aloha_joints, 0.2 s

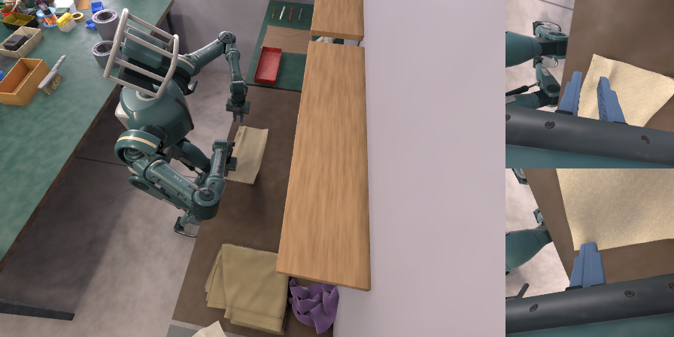R joints 91 30 -110 127 79 -74 9, 304 -80 809, 0 0 -100, 100 -1 0, 0. L joints 85 64 -94 136 84 -86 -18, 306 223 853, -4 0 -100, 100 1 -4, 22. Torso joints 328. Base. Camera 543 -713 1929, -9 52 -85, 99 17 0
[1.476, 1.124, -1.642, 2.369, 1.466, -1.505, -0.313, 0.20, 1.593, 0.521, -1.914, 2.218, 1.385, -1.297, 0.156, 0.00, 0.328, 0.000, 0.000, 0.000]

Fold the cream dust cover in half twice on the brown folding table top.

[1.476, 1.123, -1.643, 2.369, 1.465, -1.505, -0.312, 0.20, 1.630, 0.531, -1.876, 2.236, 1.443, -1.325, 0.151, 0.00, 0.328, 0.000, 0.000, 0.000]
